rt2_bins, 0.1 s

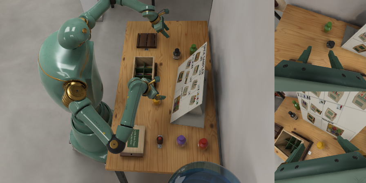R 492 -150 1043, 50 39 -77, 52 -85 -10, 110. L 597 307 1020, 54 -5 -84, -8 -100 0, 58. Base. Camera 441 -973 2264, -4 56 -83, 100 -5 -8

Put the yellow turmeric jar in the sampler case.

0 125 132 123 123 131 133 0 128 128 128 128 128 128 121 128 128 128
